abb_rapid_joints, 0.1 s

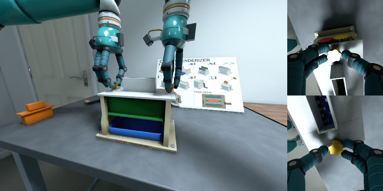R joints 118 20 -81 70 108 -88 73, 452 109 156, -1 1 -100, 100 3 -1, 25, tips 0 -22 145, 12 22 147, -12 19 146. L joints 81 79 -49 115 -79 101 58, 411 279 156, 0 1 -100, 100 3 0, 24, tips 0 21 145, 12 -18 146, -12 -21 146. Torso joints 467. Base. Head 29 14. Camera 189 46 187, 85 47 -24, 49 -87 0
T_ROB_R: MoveAbsJ [118.4,19.6,-80.9,70.4,107.8,-88.0,73.1], vmax, fine, tool0;
T_ROB_R: g_MoveTo 25.0;
T_ROB_R: Set_thumb [0.0,-21.7,145.3];
T_ROB_R: Set_index [11.5,22.0,146.8];
T_ROB_R: Set_middle [-11.5,18.8,145.9];
T_ROB_L: MoveAbsJ [80.5,79.4,-48.7,115.0,-79.5,100.9,57.9], vmax, fine, tool0;
T_ROB_L: g_MoveTo 23.6;
T_ROB_L: Set_thumb [0.0,20.9,145.5];
T_ROB_L: Set_index [11.5,-18.5,145.7];
T_ROB_L: Set_middle [-11.5,-21.2,146.5];
Set_torso [467.4];
Set_base [0.0,0.0,0.0];
Set_head [29.2,14.0];

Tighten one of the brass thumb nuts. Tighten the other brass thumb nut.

T_ROB_R: MoveAbsJ [116.4,19.1,-78.1,69.8,105.1,-90.2,45.8], vmax, fine, tool0;
T_ROB_R: g_MoveTo 20.0;
T_ROB_R: Set_thumb [0.0,-17.7,145.3];
T_ROB_R: Set_index [11.5,17.0,146.8];
T_ROB_R: Set_middle [-11.5,15.8,146.9];
T_ROB_L: MoveAbsJ [81.4,79.9,-50.2,115.3,-79.3,100.2,85.4], vmax, fine, tool0;
T_ROB_L: g_MoveTo 19.2;
T_ROB_L: Set_thumb [0.0,16.9,145.5];
T_ROB_L: Set_index [11.5,-16.5,146.7];
T_ROB_L: Set_middle [-11.5,-17.2,146.5];
Set_torso [468.3];
Set_base [0.0,0.2,0.0];
